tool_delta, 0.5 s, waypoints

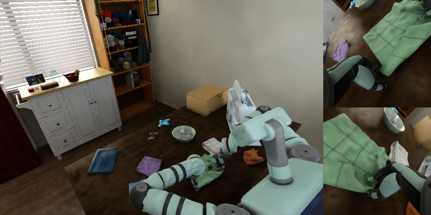R 279 821 747, 5 95 -30, -13 31 94, 32, tips 13 17 104, 18 62 105, 3 62 105. L 99 821 626, 17 94 -30, 46 -35 -82, 30, tips 13 -18 104, 17 -61 105, 3 -61 105. Base. Camera 845, -4 47 88, 100 8 0

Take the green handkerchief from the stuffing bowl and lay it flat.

R485504444489495482501t500499500i500500500m500500500 L492498445514498505501t500500500i500500500m500500500 B500500500
